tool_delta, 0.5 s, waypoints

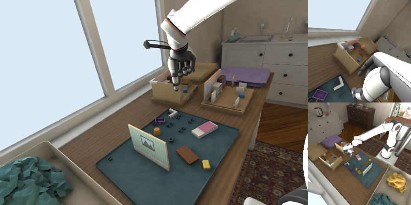R 69 295 708, -5 100 2, 26 0 96, 26, tips 21 34 177, 22 100 178, 9 62 106, -14 57 94, -30 56 85. Base. Camera 486, -7 47 88, 99 14 0

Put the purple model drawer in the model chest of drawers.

R572443635502493483499t500501500i499499500m500500500r500500500l500500500 B500500500
